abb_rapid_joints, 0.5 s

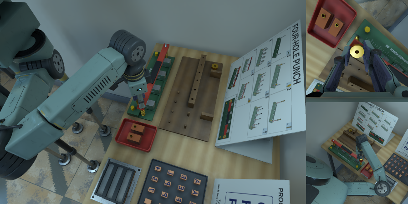R joints 72 103 -70 126 -68 98 -150, 580 -39 120, 0 0 -100, -47 88 0, 28. Torso joints 593. Base. Camera 729 -376 687, -15 50 -85, 98 18 -7
MoveAbsJ [72.1,102.6,-69.9,126.2,-67.7,98.3,-150.4], vmax, fine, tool0;
g_MoveTo 27.7;
Set_torso [592.9];
Set_base [0.0,0.0,0.0];

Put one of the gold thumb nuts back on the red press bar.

MoveAbsJ [72.6,103.3,-71.5,126.7,-68.2,96.6,-142.2], vmax, fine, tool0;
g_MoveTo 8.7;
Set_base [0.0,-0.2,0.0];
